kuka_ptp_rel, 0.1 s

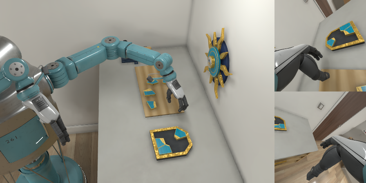R joints 147 3 -83 94 -81 97 -88, 404 66 319, 0 0 -100, 100 0 0, 96, tips 15 -12 123, 21 106 124, 4 106 125. L joints 107 92 -93 81 98 -56 -16, 488 608 73, 0 2 -100, -100 4 1, 58, tips 15 -11 124, 24 -83 125, 7 -84 125. Torso joints 212. Camera 947 -83 966, -52 49 -70, 71 71 -2

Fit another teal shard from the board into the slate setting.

R: PTP_REL {A1 0.13, A2 -0.03, A3 0.08, A4 -0.13, A5 0.07, A6 0.10, A7 -0.08}
L: PTP_REL {A1 1.89, A2 3.47, A3 -0.90, A4 1.26, A5 -2.95, A6 -0.50, A7 3.83}
L: GRIP(57.9)
SET_torso({t1 -0.9})
